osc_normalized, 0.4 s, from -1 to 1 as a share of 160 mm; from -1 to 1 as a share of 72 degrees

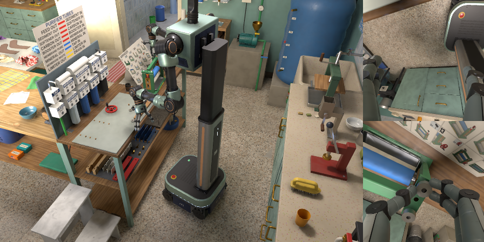R 646 -317 223, 0 0 -100, 76 -64 0, 18, tips 0 -19 145, 12 17 147, -12 16 146. L 224 312 77, -36 17 -92, -5 -99 -16, 126, tips 0 75 145, 12 -74 147, -12 -74 147. Base. Camera -841 1397 1293, 45 -64 -62, -82 -57 -1

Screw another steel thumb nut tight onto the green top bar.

[0.000, 0.000, 0.000, 0.000, 0.000, 0.000, 1.00, 0.000, 0.099, -0.064, 0.000, -0.082, -0.041, 0.000, -0.081, -0.039, 0.000, 0.000, 0.000, 0.000, 0.000, 0.000, -1.00, 0.000, 0.000, 0.000, 0.000, 0.000, 0.000, 0.000, 0.000, 0.000, 0.000, 0.000, 0.000]
